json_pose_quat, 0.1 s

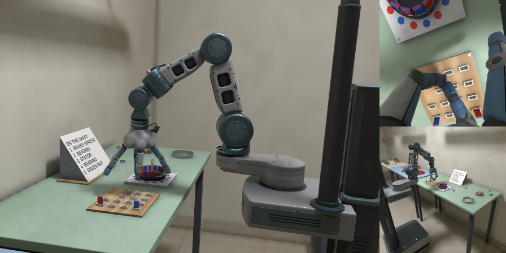R 543 29 87, 5 -9 -99, -46 88 -11, 2, tips 0 -10 158, 106 0 152, 0 11 158, -105 0 152. Base. Camera 106 1176 456, 22 -96 -16, -97 -23 5
{"arm": {"position": [0.543, 0.029, 0.087], "rotation": [0.015, -0.238, 0.970, -0.051], "gripper": 0.002, "thumb": [0.000, -0.010, 0.158], "index": [0.106, 0.000, 0.152], "middle": [0.000, 0.011, 0.158], "ring": [-0.105, 0.000, 0.152]}, "base": [0.000, 0.000, 0.000]}

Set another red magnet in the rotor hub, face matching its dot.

{"arm": {"position": [0.532, -0.019, 0.087], "rotation": [0.021, -0.313, 0.947, -0.067], "gripper": 0.000, "thumb": [0.000, -0.004, 0.155], "index": [0.105, 0.000, 0.152], "middle": [0.000, 0.001, 0.153], "ring": [-0.105, 0.000, 0.153]}}
